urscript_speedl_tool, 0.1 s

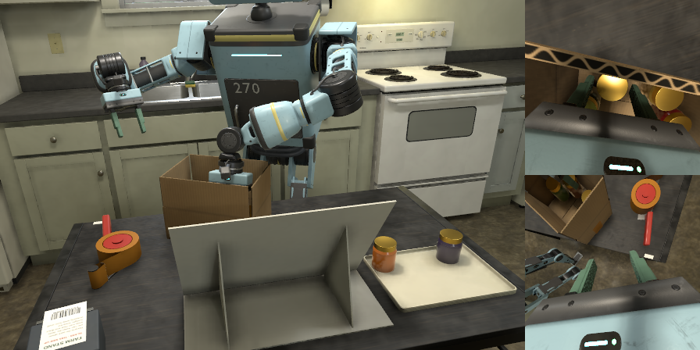R -406 339 1177, 27 89 -38, -80 -1 -60, 60. L -107 531 980, -7 97 -23, -95 0 32, 64. Base. Camera 1362, -1 39 92, 100 3 0

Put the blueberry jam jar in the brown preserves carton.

speedl(in_tool([0.000, 0.000, 0.000, 0.00, 0.00, 0.00]), a=5) # right
rq_move(116) # right
speedl(in_tool([0.052, 0.015, -0.258, 0.00, 0.00, 0.00]), a=5) # left
rq_move(107) # left
set_base([0.000, 0.000, 0.00])
